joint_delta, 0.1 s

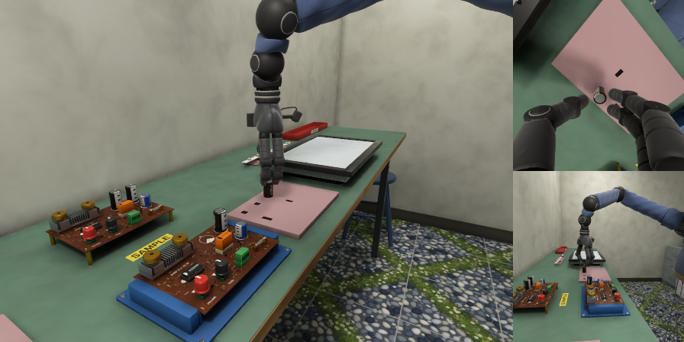R joints 120 22 -120 104 -67 21 26, 754 -69 71, 1 -1 -100, -79 61 -2, 32, tips 0 -28 177, 15 26 178, -15 26 178. Torso joints 522. Camera 279 472 311, 65 -69 -31, -73 -69 -1

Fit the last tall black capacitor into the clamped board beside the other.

R488500498500505488502499t500500500i500499500m500500500
